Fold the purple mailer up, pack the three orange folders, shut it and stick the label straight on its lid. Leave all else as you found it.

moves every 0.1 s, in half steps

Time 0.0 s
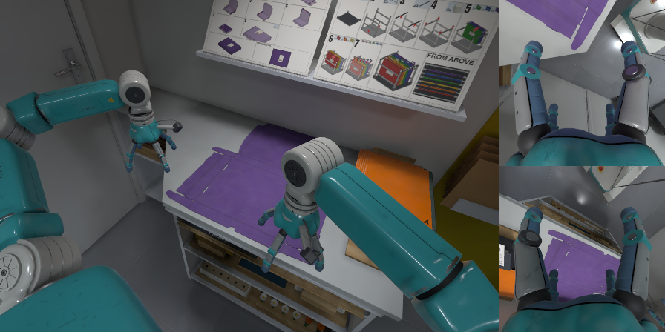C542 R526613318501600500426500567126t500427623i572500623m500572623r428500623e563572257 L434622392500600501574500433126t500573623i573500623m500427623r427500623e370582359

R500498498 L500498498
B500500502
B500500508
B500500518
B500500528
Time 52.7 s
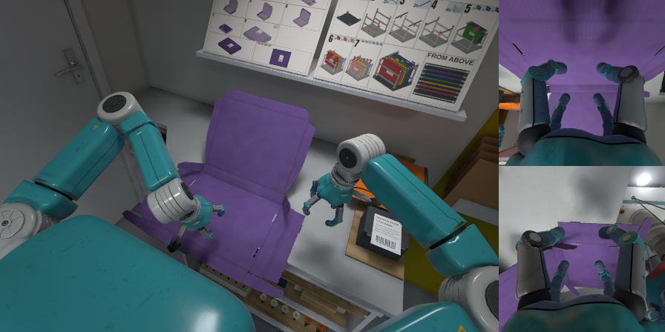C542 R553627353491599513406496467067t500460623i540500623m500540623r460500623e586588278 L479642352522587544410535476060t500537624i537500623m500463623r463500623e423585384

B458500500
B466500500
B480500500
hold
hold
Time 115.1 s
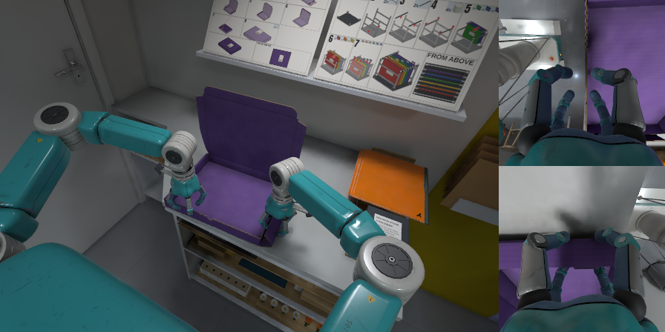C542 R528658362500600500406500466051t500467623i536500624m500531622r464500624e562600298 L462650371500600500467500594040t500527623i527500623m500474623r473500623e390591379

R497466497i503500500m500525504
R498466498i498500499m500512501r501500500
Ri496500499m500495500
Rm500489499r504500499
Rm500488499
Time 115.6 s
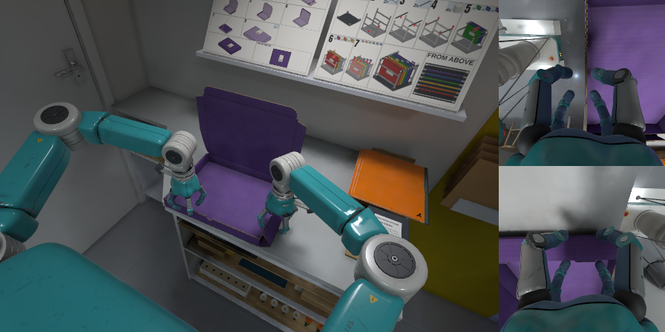C542 R528654361500600500406500466063t500465623i536500623m500542624r464500624e562598297 L462650371500600500467500594040t500527623i527500623m500474623r473500623e390591379

hold
hold
hold
R512480489510500518500 L498498502500498500500
R524466478519498539500e563508431 L499500506502496500500
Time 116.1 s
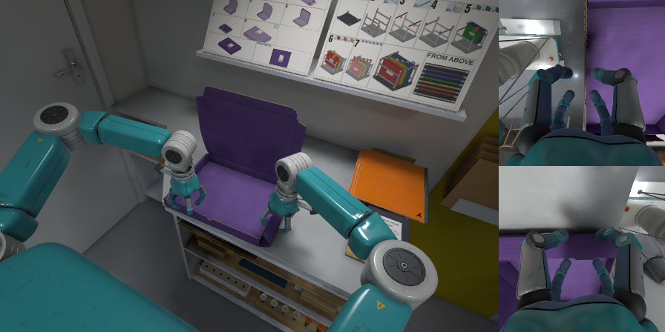C542 R529651360490599505406493466056t500465623i535500623m500535623r465500623e565598295 L462650372500600500466500594040t500527623i527500623m500474623r473500623e390591379

R534484468524498554500e576530410 L501500506502496500500
R532514468528496563500e576560397 L499500506502496500500
R520548479531498565500
R504562491527500560500 L500498500
R497544497516500537500
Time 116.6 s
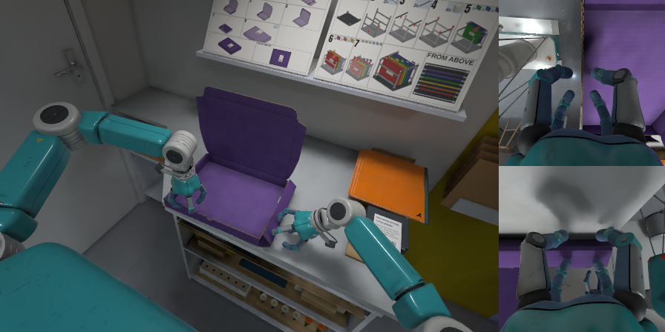C542 R533660356440576526422453457056t500465623i535500623m500535623r465500623e581616272 L462650373501600501464499593040t500527623i527500623m500474623r473500623e390591379

hold
hold
hold
L498522498t500495500i495500500m500503500r504500500
R500498498 L496544499m500504500r505500500
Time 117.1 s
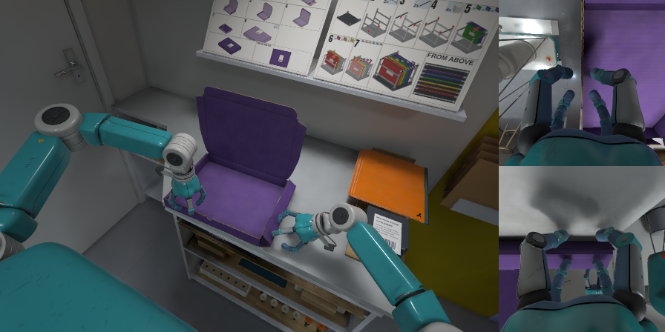C542 R533660356439574527423453457056t500465623i535500623m500535623r465500623e582619271 L462652373500600501464499593039t500526623i526500623m500474623r474500623e389592380

L498548498t500495500i495500500m500504500r505500500
L500538498t500495500i494500500m500504500r505500500
L500520498t500495500i495500500m500504500r505500500
Lt500495500i494500500m500504500r505500500
Lt500495500i494500500m500504500r505500500
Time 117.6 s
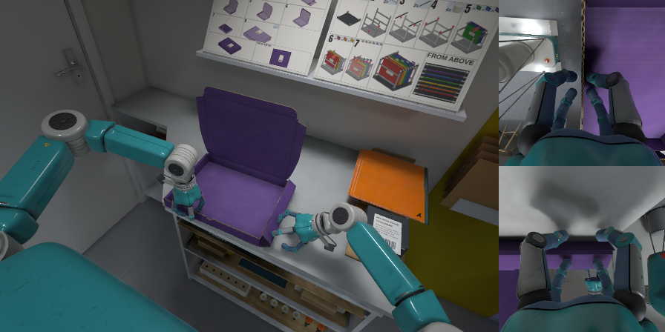C542 R533660356439574527423453457056t500465623i535500623m500535623r465500623e582619270 L462661373500600501464499593023t500517623i518500623m500480623r481500623e390597381

Lt500495500i494500500m500504500r506500500
Lt500495500i494500500m500504500r506500500
R498496500 Lt500495500i494500500m500505501r506500500
R490494502 Lt500495500i494500500m500505500r506500500
R482492504 L500498500t500495500i494500500m500505500r506500500
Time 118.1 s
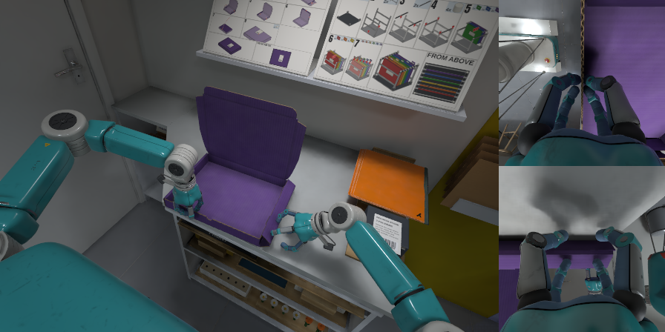C542 R532660356439574527423453457056t500465623i535500623m500534623r465500623e581618271 L462661373500600501464499593011t500510624i510500624m500486624r489500624e390597381

R479492505 L500506500t500500499i493500499m500506499r506500499
R477494505 L500514498t500501499i498500499m500506500r507500499
R469494509m500501500 L498512498m500505500r501500499
R464496514 Lt500493497i487500493m500508495r511500494
R463494516499500496500m500502500e488488527 Lt500480488i470500478m500525480r528500478
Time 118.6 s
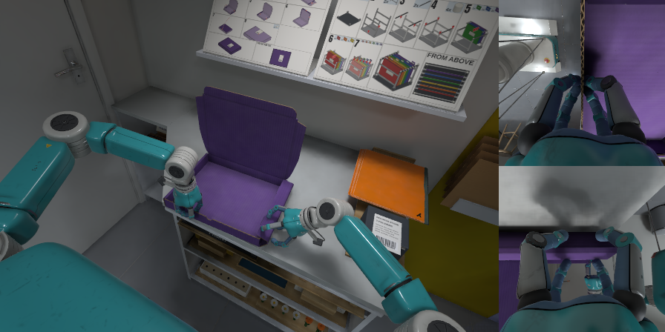C542 R524659359439575527423453457056t500465623i535500623m500534623r465500623e580618275 L462663373501600501464499593004t500509622i508500624m500491623r492500624e390598381

R464492514496500491500 Lt500471478i459500460m500536463r539500461
R470492511492500481500m500501500 Lt500470474i458500453m500538459r541500454
R475494509488500472500 Lm500537460r540500455
R481496506487500468500m500499500 Lt500472475
R486496503486500466500t500501500 Li459500454r540500456
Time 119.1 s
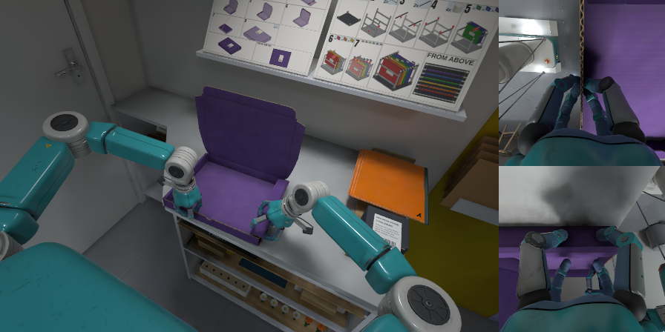C542 R519659361458589519414468461058t500464623i536500623m500535623r465500623e574610285 L461663373500600501463499593001t500507622i507500623m500492622r493500623e390598381

R492494502484500467500i498500500
R492492502484500467500
R494490501484500467500t500502499
R498488498487500470500i497500500e463462535
R507490494492500481500t500503499 Le504498499
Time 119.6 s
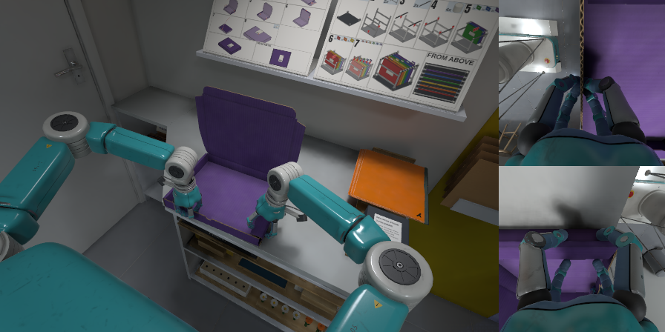C542 R518658361486599507408489464057t500464623i536500623m500535623r465500623e564601296 L461663373500600501464499593001t500507622i507500623m500492622r493500623e390598381

R515492493496500493500i496500500
R513496493
Rt500502500
R500498498
Rr502500500 Lm500537462r540499456
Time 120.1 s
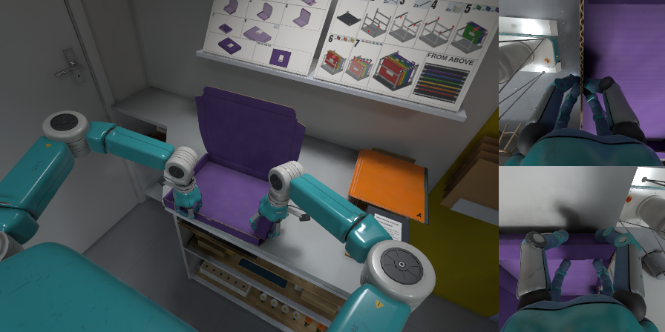C542 R520657361487599506407490464056t500466623i535500624m500535623r464500623e564599295 L461663373500600501464499593001t500507622i507500623m500492622r493500623e390598381

R496498501t500506499i489500497m500491498r509500498
R488508509499500496500t500520493i470500488m500472489r528500489
R477518517496500493500t500531485i456500474m500457476r543500476
R480522513496498491500t500534482i453500469m500453469r547500469 Li458499453r540499456
R489520505496498491500t500528484i459500472m500455468r547500468
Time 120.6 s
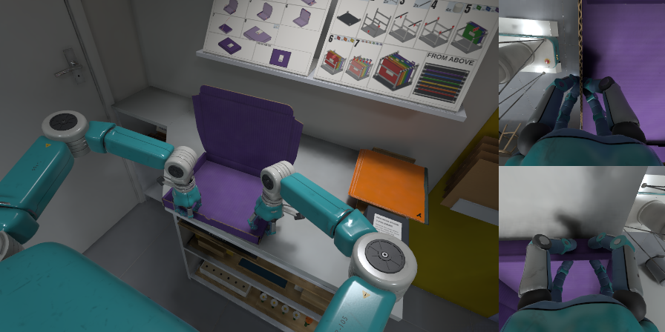C542 R520662363494600502407496464024t500485615i517500617m500523621r474500622e560600299 L461663374500600501463499593001t500506621i507500623m500492622r493500623e390598381

R491510498496498493500t500518490i467500478m500460471r542500471
R492508500498498492500t500507497i477500485m500476482r524500482 Li458500454m500537460
R494504499495500489500r523500483
R496500499492500481500t500508496i476500485
R494496501490500474500t500509494i476500483
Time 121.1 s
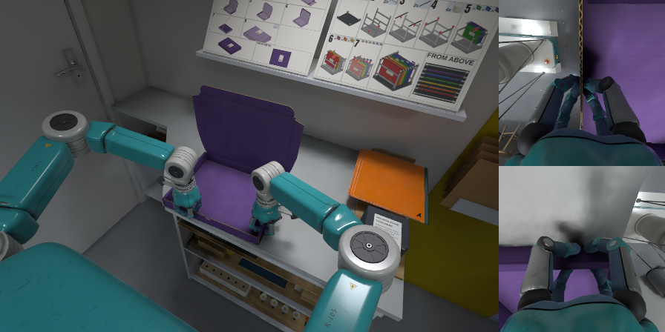C542 R520664362505600497407504464012t500488615i514500616m500513617r487500617e556600303 L461663374500600501463499593000t500506621i507500623m500492622r493500623e390598381

R492496502487500470500
R492496502486500466500
R490496502486500466500
R490496502486500466500t500512492i475500481
R490496502487500468500
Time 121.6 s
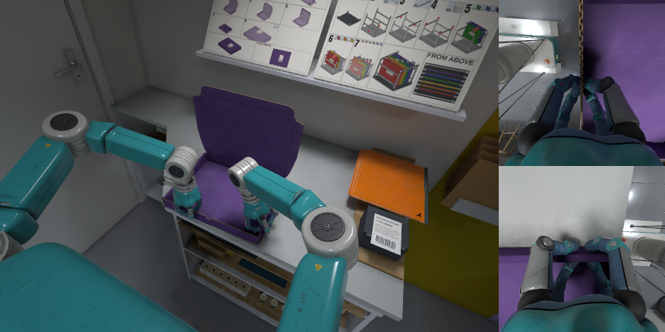C542 R520664362533593485411526462015t500485617i515500618m500513616r486500617e542599312 L461663374500600501463499593000t500506621i507500623m500493622r493500623e390598381

R490496500487500470500t500514490i473500478m500478484r522500483
R492496500489500476500
R494496499492498483500t500516488i472500476m500479486r522500485
R497496497496498493500
R501496496503498503500m500479488r521500487e509492496
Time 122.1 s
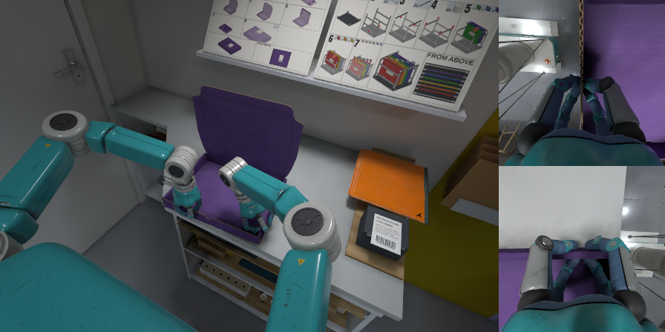C542 R520664362545587480415534461017t500483618i515500619m500513615r486500616e534600315 L461663374500600501463499593001t500506621i507500623m500492622r493500623e390598381

R505498495507498515500e530488487
R507500494509500523500
R509502494512500526500
R509502496514500528500
R507502496515500530500t500514490i474499478m500479486r521499486
